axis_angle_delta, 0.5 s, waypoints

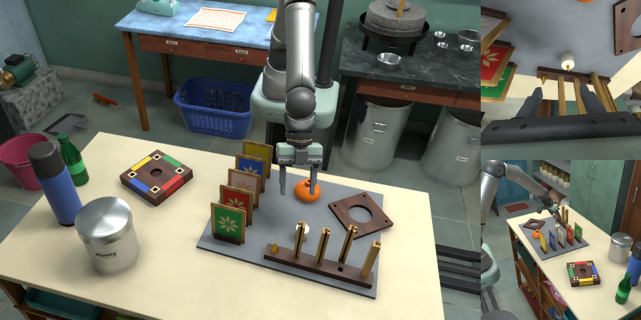R 624 151 162, 48 14 -87, -28 96 0, 64. Camera 1318 181 884, -71 -19 -67, -26 96 1

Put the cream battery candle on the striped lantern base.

position: 1.5 2.6 -6.7; rotation: -0.20 -0.63 0.75 0.7
